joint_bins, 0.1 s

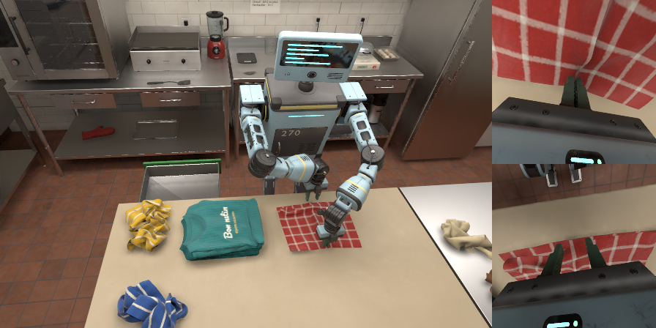R joints 96 3 -110 106 75 -72 103, 299 49 863, 1 1 -100, -9 100 1, 42. L joints 94 5 -110 56 -87 67 -123, 553 46 834, 1 0 -100, -8 100 0, 3. Torso joints 488. Base. Camera 1280 -434 2004, -74 10 -67, 11 99 3

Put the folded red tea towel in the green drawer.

128 128 128 128 128 128 126 98 128 128 128 128 128 128 128 0 128 128 128 128
